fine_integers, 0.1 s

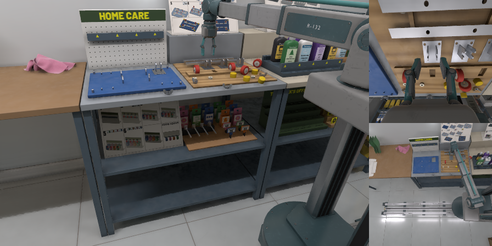R 275 -750 894, 1 1 -100, -100 -3 -1, 45. Base. Camera 744 518 1202, -23 -84 -49, -97 25 1
27502,-74977,89380,-22468,21839,-18,4453,0,0,0

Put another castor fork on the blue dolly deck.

26996,-75063,88035,-22500,21879,21,4453,1,-1,0
